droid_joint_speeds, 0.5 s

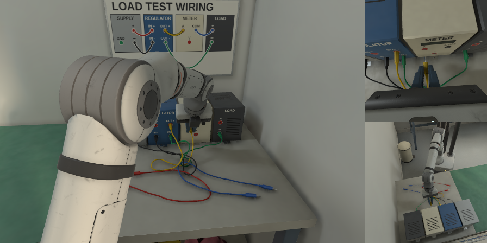R joints 1 26 83 18 44 -37, 732 43 97, 45 22 -87, 44 -90 0, 10. Torso joints 268. Base. Camera 54 -167 480, 84 30 -45, 34 -94 1

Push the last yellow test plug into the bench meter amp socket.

[-0.03, 0.11, -0.17, -0.04, 0.05, 0.07, 1.00, 0.000, 0.000, 0.000, 0.000]
